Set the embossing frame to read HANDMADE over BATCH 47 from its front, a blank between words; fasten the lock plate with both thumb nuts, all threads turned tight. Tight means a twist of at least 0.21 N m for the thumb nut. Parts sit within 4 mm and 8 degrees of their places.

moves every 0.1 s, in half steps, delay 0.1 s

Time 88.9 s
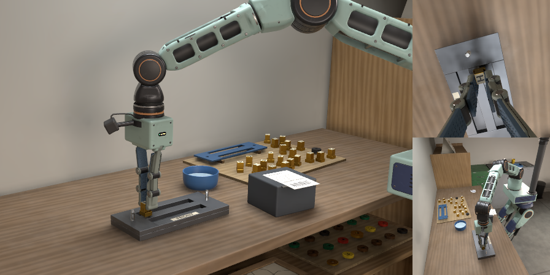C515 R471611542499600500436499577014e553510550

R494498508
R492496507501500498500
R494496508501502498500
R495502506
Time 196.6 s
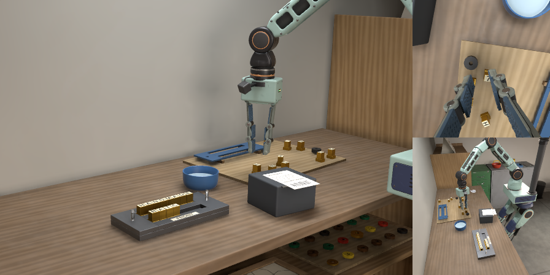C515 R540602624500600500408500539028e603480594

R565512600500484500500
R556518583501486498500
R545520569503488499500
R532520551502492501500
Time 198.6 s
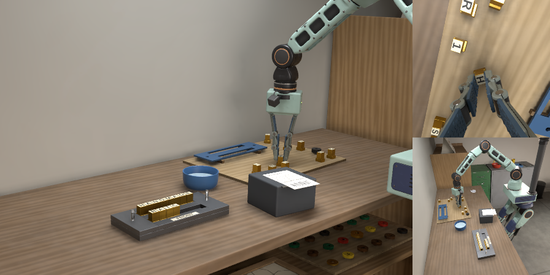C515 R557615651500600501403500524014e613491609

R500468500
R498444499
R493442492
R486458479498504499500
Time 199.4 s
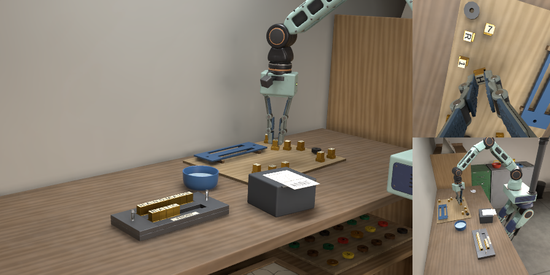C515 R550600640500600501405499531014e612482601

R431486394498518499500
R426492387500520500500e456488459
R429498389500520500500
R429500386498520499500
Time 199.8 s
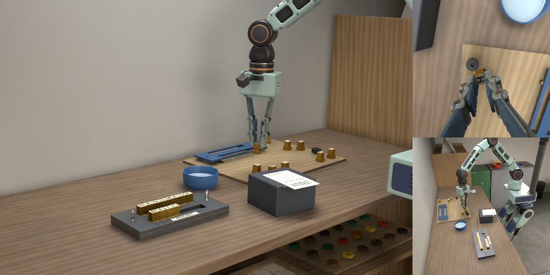C515 R535598617500600501410500544014e603478592

R427500385498520499500
R426500387500520500500
R428500388499520502500
R428500388499520502500
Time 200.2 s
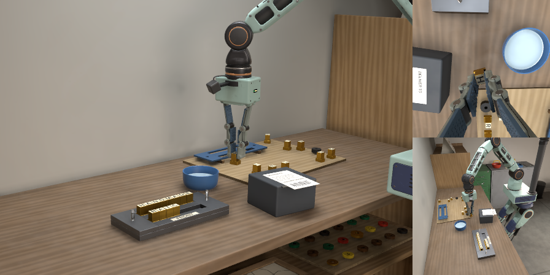C515 R521598595501600501417501555014e592478582

R428502388499518502500
R426506387499518502500
R431510394500518500500
R437514400500518500500
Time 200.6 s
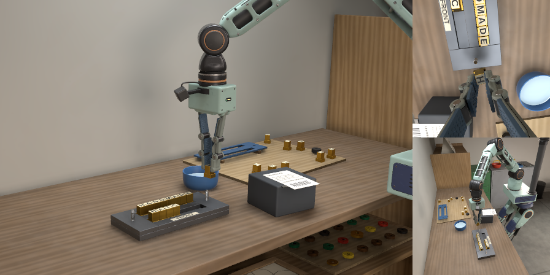C515 R503599568501600500427500568014e579482572

R444516412499516502500
R458518433501512503500
R469520455499508502500
R483524473499504502500
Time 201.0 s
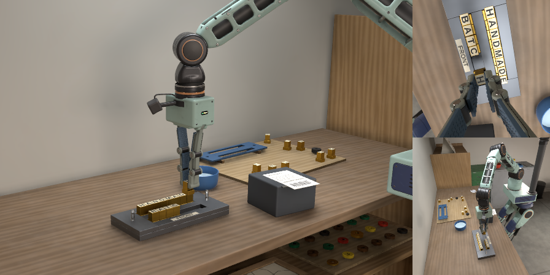C515 R492602550501600501435500576014e568490562

R492534489499502502500
R498538499
R500526500
hold
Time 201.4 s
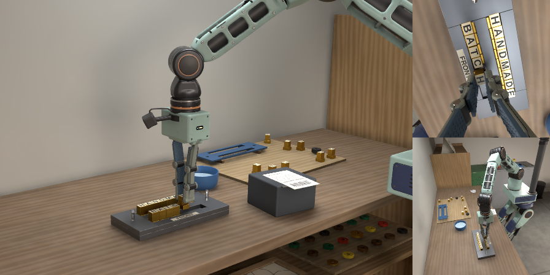C515 R491610548500600500436500577014e564494560

hold
hold
R500500500
R497500496
R494502495
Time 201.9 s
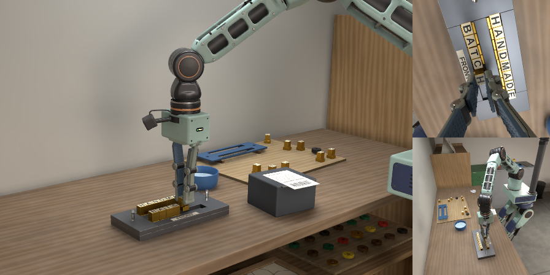C515 R490610548500600500436500577014e564494560

R496506495
R498510499
R500510500
R500510500
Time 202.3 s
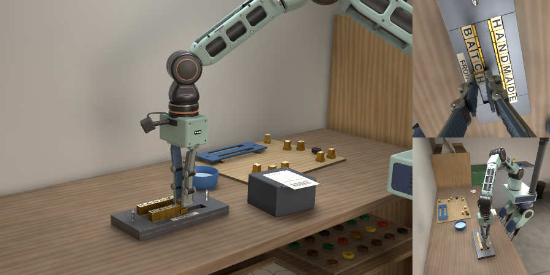C515 R490611547500600500436500577014e563496560

R500510500
R500510500
hold
hold
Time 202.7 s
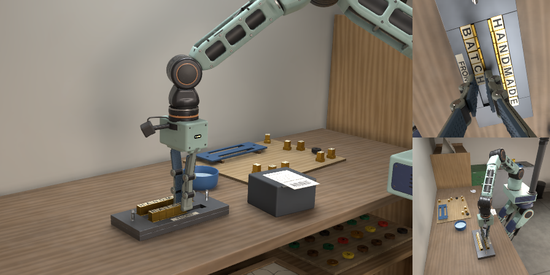C515 R490613547500600500436500577014e562497560

hold
R500500500500500500514
hold
hold
hold
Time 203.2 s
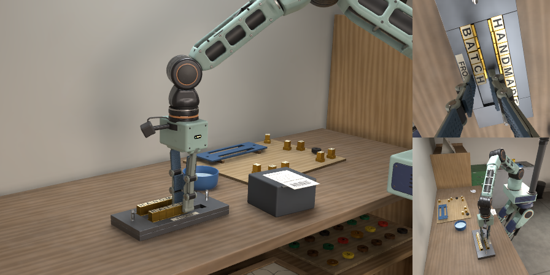C515 R490613547500600500436500577024e562497560

R502490501
R500470500
R503460504
R506470510
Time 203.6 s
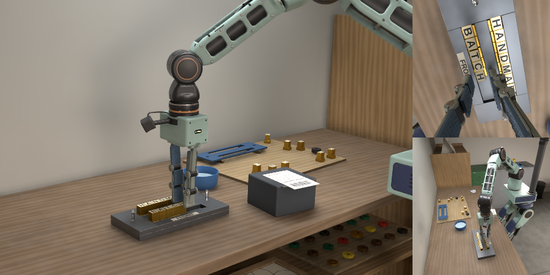C515 R490611547500600500436500577028e563495560

R513482523
R519486537500498500500
R529488553
R537488571500496500500
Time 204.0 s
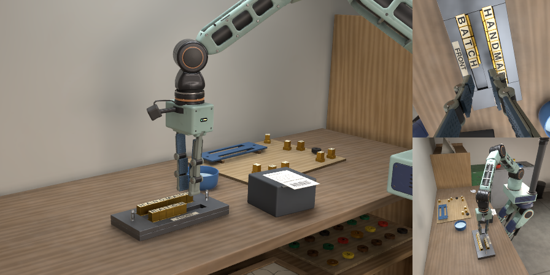C515 R492605552500600500435500576028e567491562

R545488587
R555488603501496498500
R561490613501494498500
R563492616500494500500
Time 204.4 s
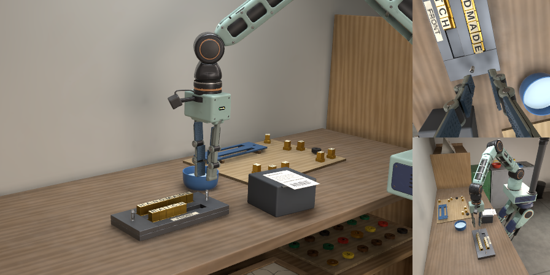C515 R504603573500600501433499574028e575485571

R562496618500494500500
R563498616499494497500
R562500616501494498500
R562500618500494500500
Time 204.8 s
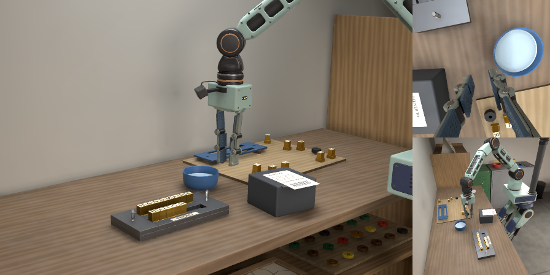C515 R518602599500600500429500571028e586482582

R564500619500494500500
R563500616501494498500
R563500616501494498500
R563500616502494501500
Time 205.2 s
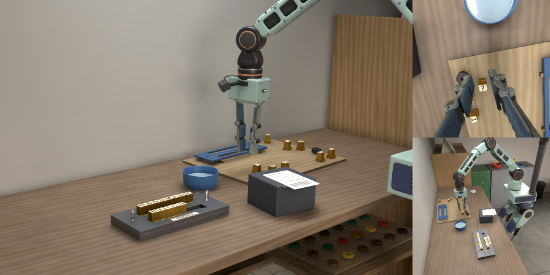C515 R532602625500600500426500567028e596483593

R563500616502494501500
R563498616501494498500
R562502618501494498500
R562504618
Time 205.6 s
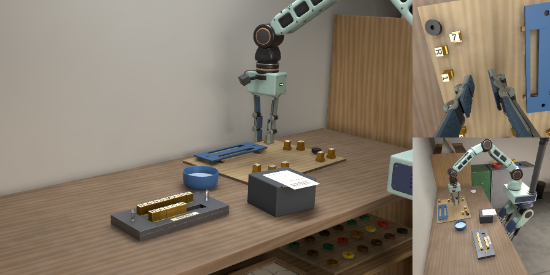C515 R544601647500600500423500564028e605487603

R561506613502496501500
R561510613502494501500
R556514604502494501500
R549514591503496499500
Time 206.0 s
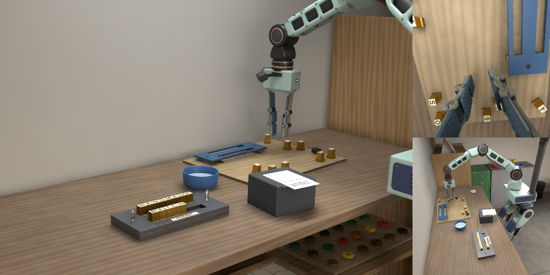C515 R559603676500600500421500561028e611498613

R538514574503496499500
R530516559
R524518544502498501500
R517520529
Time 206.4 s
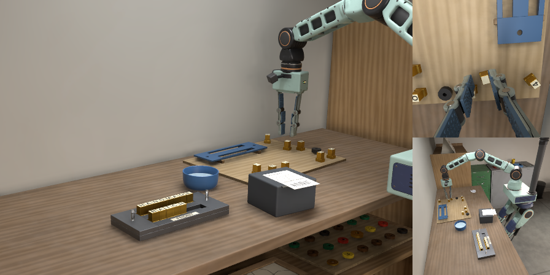C515 R568606691500600500419500559028e613509620

R508516515501498498500
R502508505
hold
hold
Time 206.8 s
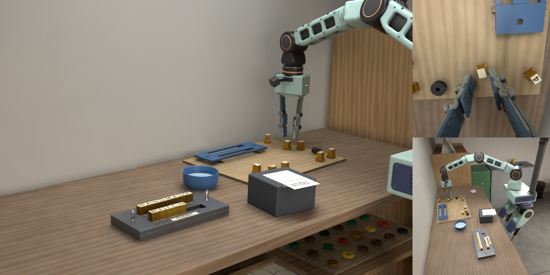C515 R569609694500600500418500558028e613514622

R497502501502500501494
R496504503
R496510503
R497518501
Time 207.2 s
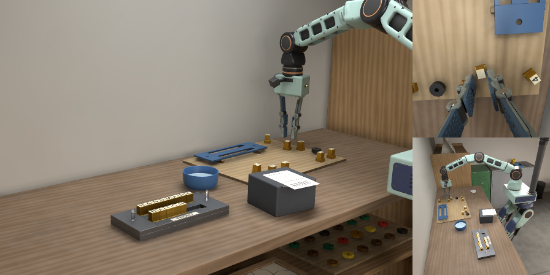C515 R569610694500600501418500558022e613514622

R500524500
R500522500500500500485
R500514500
hold
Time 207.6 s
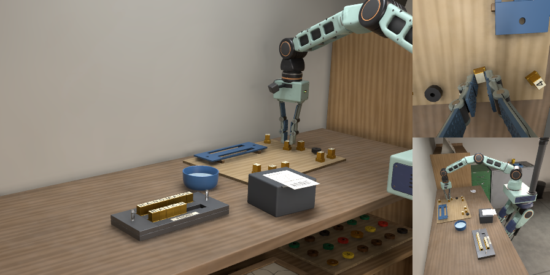C515 R569614694500600501418500558016e612517623

hold
hold
hold
R500498500
R500474500
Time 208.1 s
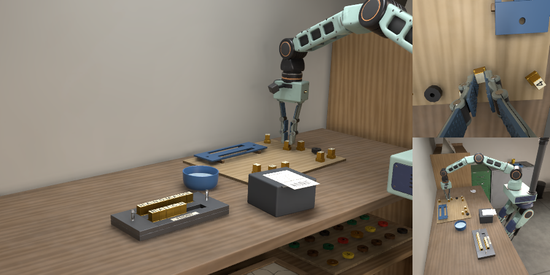C515 R569614694500600501418500558014e612517623

R498446499
R495444493
R492464485498502499500
R486478470
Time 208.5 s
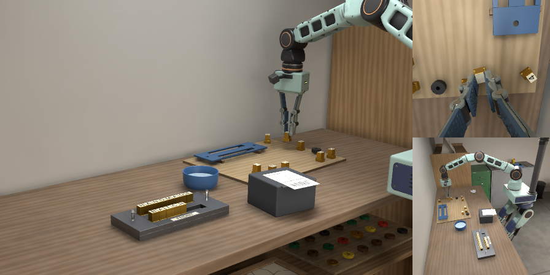C515 R568606693500600501418499558014e613512621

R477478457500502500500e507460483
R467478438500504500500
R460480425
R451482407497504501500
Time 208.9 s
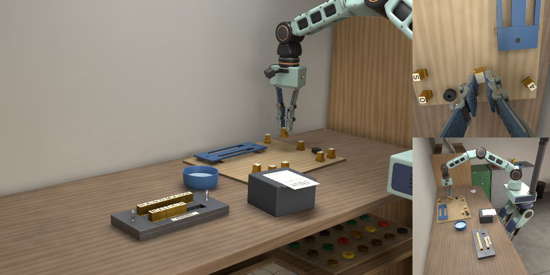C515 R564601684500600501420500560014e613503617

R445484394497506501500
R445488390500506500500
R440492385500506500500
R439494383498506499500
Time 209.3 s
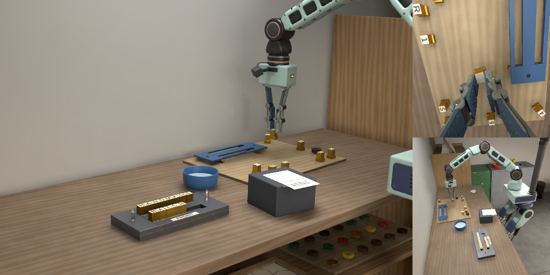C515 R552598663500600501422499563014e610491608

R441498384498506499500
R440500385497506501500
R440500385497506501500
R441500388498506499500
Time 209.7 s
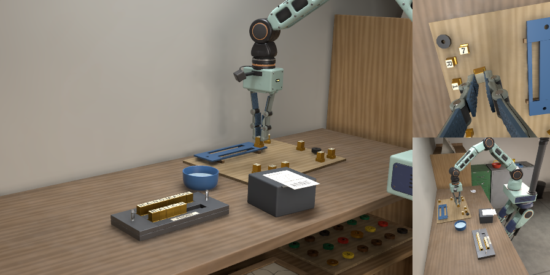C515 R541598640500600501425500566014e603483598

R440500385500506500500
R440500385500506500500
R442498386499506502500
R440498385497506501500
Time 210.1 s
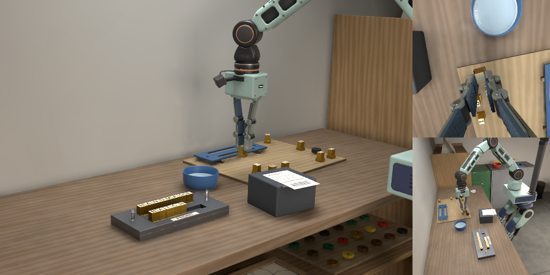C515 R526598612500600501428499570014e595480588

R442500386498504499500
R442504386500504500500
R440506385499506502500
R443508389499506502500
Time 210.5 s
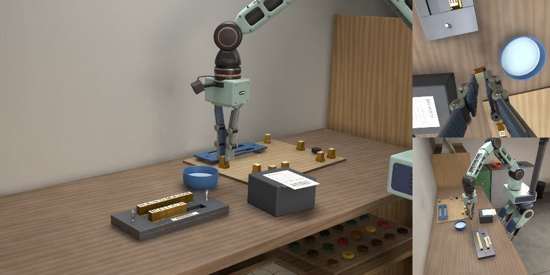C515 R514598590501600501431500572014e585480578

R445510393499506502500
R451512404500504500500
R456512416499504502500
R464514434499504502500
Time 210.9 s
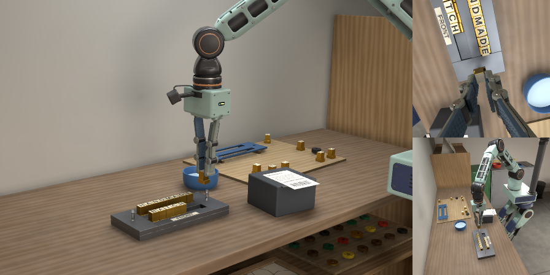C515 R501600564500600501434500575014e575485568

R473514448
R484516467
R491520479
R495530493
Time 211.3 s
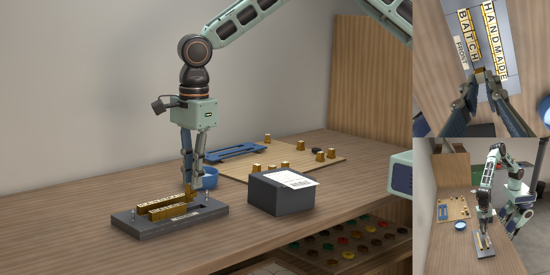C515 R495603552500600501436500576014e569489562

R498536499
R500526500
R500508500500502500500
hold
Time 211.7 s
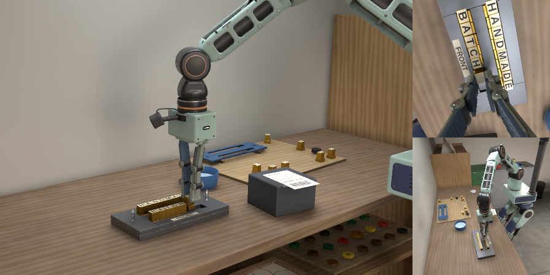C515 R494610551500600500436500577014e566492562

hold
hold
R497500496
R493500492
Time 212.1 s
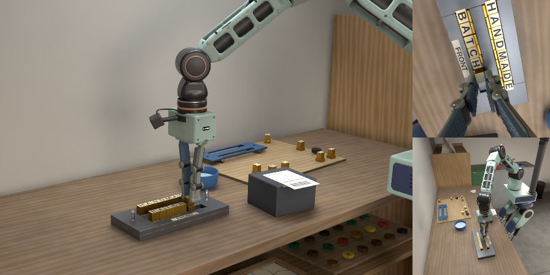C515 R494610551500600500436500577014e566492562

R494504495
R496508498
R500510500
R500510500
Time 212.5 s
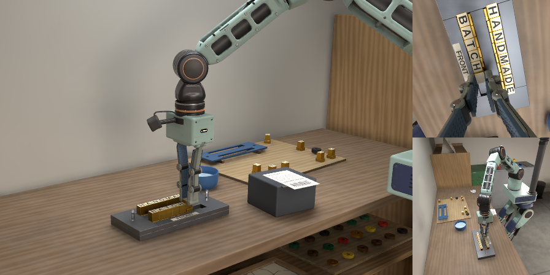C515 R493611550500600500436500577014e565493561

R500510500
R500512500
hold
R500508500
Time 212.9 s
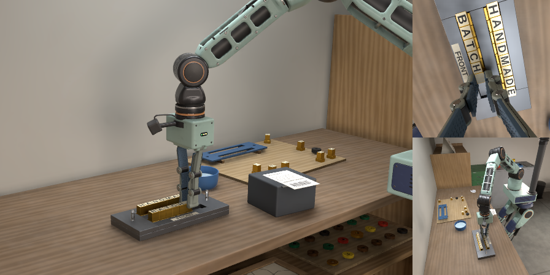C515 R493613550500600500436500577014e564494561

hold
R500500500
hold
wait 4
R500502500500500500514
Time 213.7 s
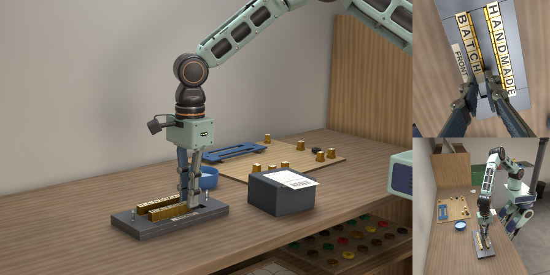C515 R493613550500600500436500577014e565494561

hold
hold
hold
R500492500
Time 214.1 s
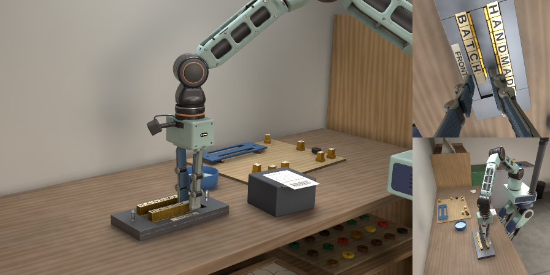C515 R493613550500600500436500577028e564494561

R500474500
R502462501
R503468506500504500500
R507482517500508500500
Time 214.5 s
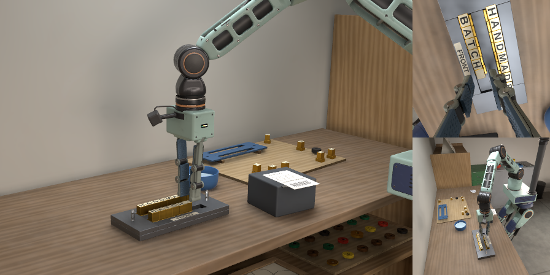C515 R493608550500600501436499577028e566492561

R510488532500514500500
R515488549500520500500
R523488564500528500500
R531490579500534500500
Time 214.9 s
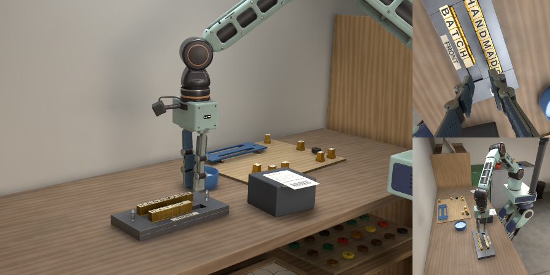C515 R495605557500600501444499583028e569489563

R538492596500540500500
R540492609498546499500
R543492617498550499500
R545494621501552498500
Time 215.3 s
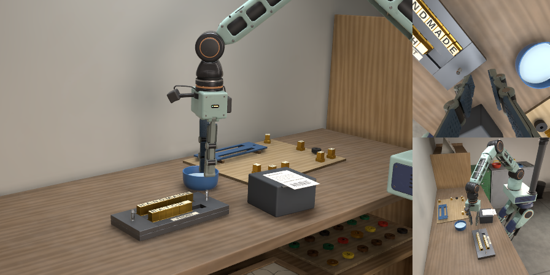C515 R504603580500600500476500597028e576485570

R547496622501554498500
R546498623500554500500
R545500621502552501500
R545500621503552499500
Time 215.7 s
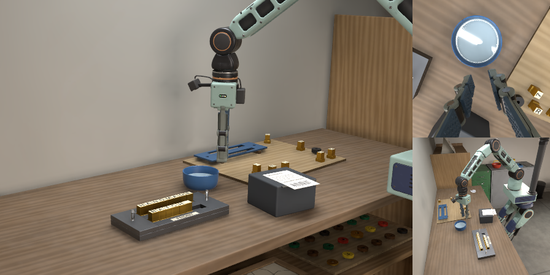C515 R513602603500600500512500599028e582484579

R545500618500552500500
R545500621500552500500
R548500624500552500500
R547500622503552499500
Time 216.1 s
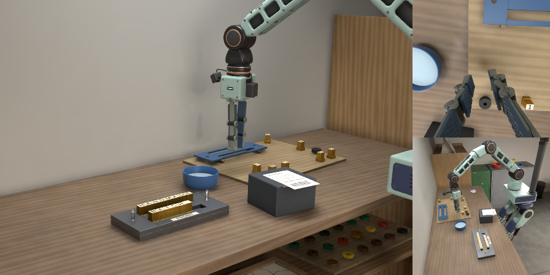C515 R523602630500600500549500587028e585487587

R545500618503552499500
R545500621502554501500
R545502621500552500500
R548500624502552501500
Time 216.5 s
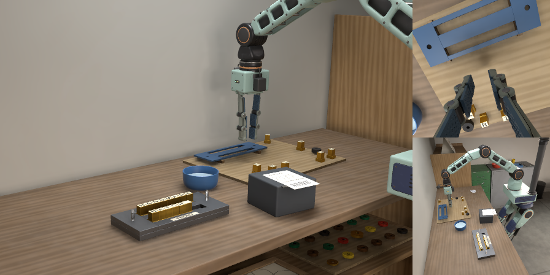C515 R533602656500600500580500561028e587495597

R545504621502552501500
R543506617502552501500
R538510604504544502500
R534510595507540504500
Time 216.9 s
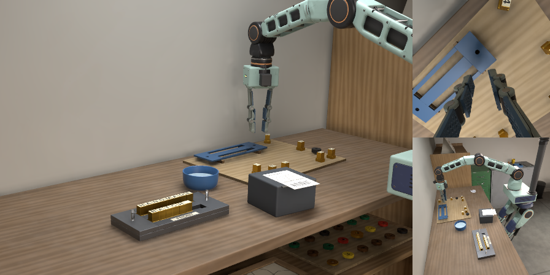C515 R543602682500600499597500525028e589512610

R530510585512536506500
R527512582517534511500
R524512571517530511500
R519514559513524509500
